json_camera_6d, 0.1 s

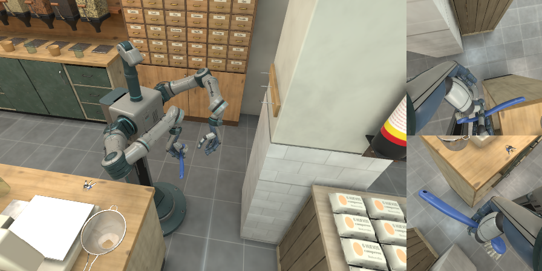R -109 109 1115, 57 73 37, -82 52 24, 2, tips 15 38 122, 21 59 122, 4 53 123, -13 54 119, -28 67 107. L 5 68 1067, -70 71 12, -63 -53 -56, 44, tips 15 -18 122, 21 -77 123, 4 -77 123, -12 -78 120, -27 -80 107. Camera 1897, 2 -73 -68
{"right": {"position": [-0.109, 0.109, 1.115], "rotation": [0.021, 0.442, -0.897, -0.823, 0.516, 0.235], "gripper": 0.002, "thumb": [0.015, 0.038, 0.122], "index": [0.021, 0.059, 0.122], "middle": [0.004, 0.053, 0.123], "ring": [-0.013, 0.054, 0.119], "little": [-0.028, 0.067, 0.107]}, "left": {"position": [0.005, 0.068, 1.067], "rotation": [0.333, 0.470, -0.817, -0.634, -0.530, -0.563], "gripper": 0.044, "thumb": [0.015, -0.018, 0.122], "index": [0.021, -0.077, 0.123], "middle": [0.004, -0.077, 0.123], "ring": [-0.012, -0.078, 0.120], "little": [-0.027, -0.080, 0.107]}}

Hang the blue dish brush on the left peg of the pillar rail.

{"right": {"position": [-0.090, 0.093, 1.126], "rotation": [0.152, 0.380, -0.912, -0.768, 0.626, 0.132], "gripper": 0.000, "thumb": [0.016, 0.047, 0.119], "index": [0.021, 0.053, 0.121], "middle": [0.004, 0.051, 0.122], "ring": [-0.013, 0.054, 0.119], "little": [-0.027, 0.067, 0.107]}, "left": {"position": [0.005, 0.067, 1.067], "rotation": [0.333, 0.469, -0.818, -0.634, -0.531, -0.563], "gripper": 0.044, "thumb": [0.015, -0.018, 0.122], "index": [0.021, -0.078, 0.123], "middle": [0.004, -0.078, 0.123], "ring": [-0.012, -0.078, 0.120], "little": [-0.027, -0.080, 0.107]}}
